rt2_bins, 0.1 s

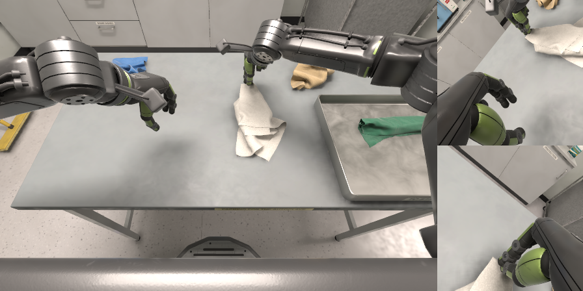R 624 -94 867, 1 1 -100, 100 0 1, 0, tips 14 38 124, 23 42 122, 7 48 126, -10 43 56, -22 42 51. L 401 129 953, 0 -1 -100, -92 39 -1, 40, tips 15 -20 125, 24 -74 126, 6 -74 125, -10 -40 66, -22 -39 59. Base. Head 0 58. Camera 92 1 1327, 53 0 -85, 0 -100 0

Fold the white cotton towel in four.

0 128 128 128 128 128 128 255 128 128 128 128 128 128 128 128 128 128 128 128 128 128 128 124 118 124 128 128 132 149 128 128 128 128 128 128 128 128 128 128 128 128 128 128 128 128 128 128 128 128
